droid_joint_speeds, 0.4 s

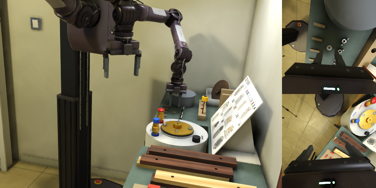R joints 161 66 -146 140 -80 24 -172, 323 -279 1158, 0 -1 -100, 58 82 -1, 110. L joints 82 62 -123 111 -53 -16 68, 353 289 870, 0 0 -100, 91 41 0, 38. Torso joints 853. Base. Camera 833 -1193 1430, -40 86 -31, 90 44 6

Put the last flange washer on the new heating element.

[0.00, 0.00, 0.00, 0.00, 0.00, 0.00, 0.00, 0.00, -0.09, -0.06, -0.01, -0.09, 0.09, -0.01, -0.04, 0.66, 0.000, 0.000, 0.000, 0.000]
